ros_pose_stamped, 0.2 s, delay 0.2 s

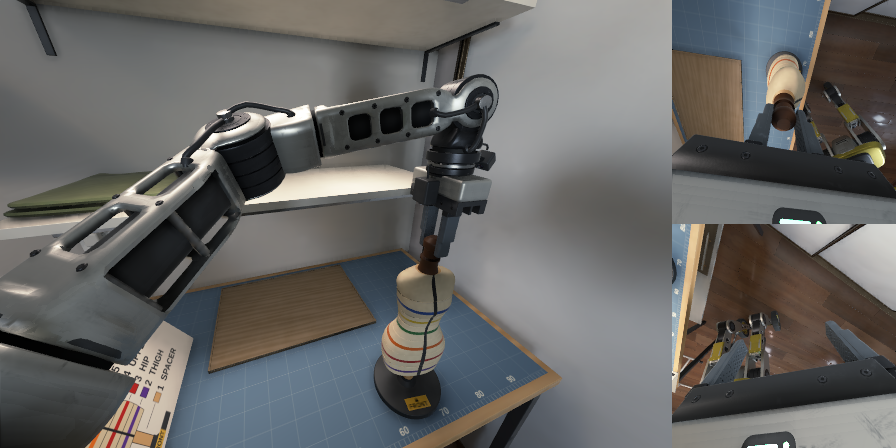R 287 -337 1061, 0 0 -100, 0 -100 0, 110. L 493 54 1121, 0 0 -100, -74 -68 0, 30. Base. Head 28 24. Camera 120 43 1306, 81 43 -40, 47 -88 0
right_pose: {position: {x: 0.2868, y: -0.3369, z: 1.0613}, orientation: {x: 1.000, y: 0.000, z: 0.001, w: 0.000}}
right_gripper: {position: 0.1100}
left_pose: {position: {x: 0.4934, y: 0.0536, z: 1.1213}, orientation: {x: -0.916, y: 0.401, z: -0.001, w: 0.001}}
left_gripper: {position: 0.0299}
base: {forward: 0.0000, left: 0.0000, turn_left: 0.000}
head: {pan: 0.489, tilt: 0.417}

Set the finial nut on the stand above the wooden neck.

right_pose: {position: {x: 0.2876, y: -0.3370, z: 1.0608}, orientation: {x: 1.000, y: 0.000, z: 0.000, w: 0.000}}
left_pose: {position: {x: 0.4943, y: 0.0539, z: 1.1193}, orientation: {x: -0.653, y: 0.758, z: -0.001, w: 0.001}}
left_gripper: {position: 0.0199}
head: {pan: 0.490, tilt: 0.419}
